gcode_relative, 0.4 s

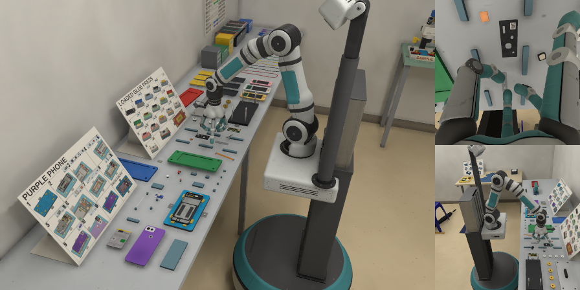R 465 -130 55, 0 1 -100, -87 -49 0, 25, tips 0 -20 132, 109 -35 133, 12 17 133, -12 17 133, -112 -36 130. Base. Camera 19 1341 1033, 23 -79 -57, -96 -29 1

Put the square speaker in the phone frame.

G91 G1 X11.4 Y-59.4 Z-24.3 A0.0 B0.2 C-6.4 S25.1
